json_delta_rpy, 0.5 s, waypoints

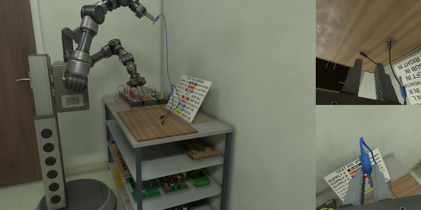R 566 -115 653, 78 -28 -56, -34 -94 -1, 14. L 501 -48 173, 21 -55 -81, 95 29 4, 22. Base. Camera 39 -1516 501, 35 90 -26, 93 -36 0

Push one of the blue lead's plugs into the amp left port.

{"right": {"position": {"x": 0.5, "y": 2.7, "z": -0.2}, "rotation": {"roll": -0.2, "pitch": 0.0, "yaw": 0.0}, "grip": 0.00}, "left": {"position": {"x": 0.4, "y": 1.9, "z": -0.1}, "rotation": {"roll": -0.1, "pitch": 0.0, "yaw": 0.0}}}
